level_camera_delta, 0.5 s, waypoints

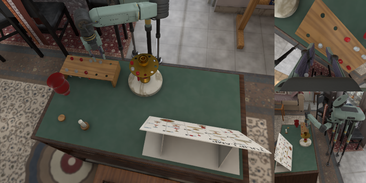R -279 783 648, 0 100 0, -89 0 -46, 36. Base. Camera 920, -8 88 48, 100 9 0

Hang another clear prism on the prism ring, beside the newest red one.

R500531499
